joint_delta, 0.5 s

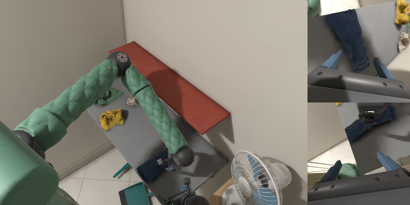R joints 58 50 -87 127 -104 42 -8, 530 -9 92, -3 70 -71, 98 -13 -17, 108. L joints 93 29 -120 115 77 -96 60, 623 146 98, 1 54 -84, 48 73 48, 93. Torso joints 755. Base. Camera 208 -330 1164, 39 57 -72, 82 -57 0

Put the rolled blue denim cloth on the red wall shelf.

R520460504513440593686500 L512550510528486574286512 T498 B500500500
